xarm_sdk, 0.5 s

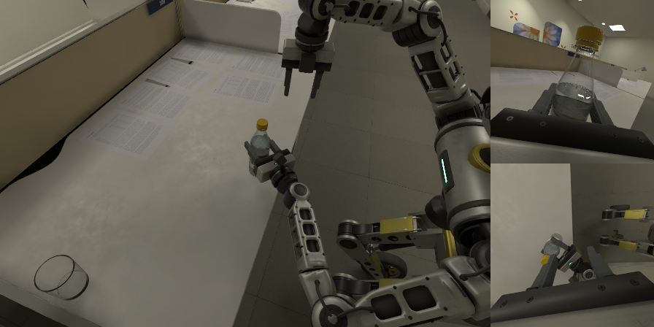R 480 -75 1061, 0 -1 -100, -98 -19 0, 56. L 573 -31 889, 74 -67 9, -67 -74 1, 56. Camera 420 523 1442, 21 -63 -75, -94 -34 1
right.set_servo_cartesian([480.0, -74.6, 1061.1, -180.0, -0.7, -78.9])
right.set_gripper_position(436)
left.set_servo_cartesian([572.8, -30.7, 889.1, 3.1, -84.7, 135.0])
left.set_gripper_position(432)

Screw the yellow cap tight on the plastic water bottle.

right.set_servo_cartesian([480.1, -74.5, 1061.0, -180.1, -0.7, -78.9])
left.set_servo_cartesian([576.5, -26.6, 872.7, 2.7, -84.5, 135.8])
left.set_gripper_position(390)
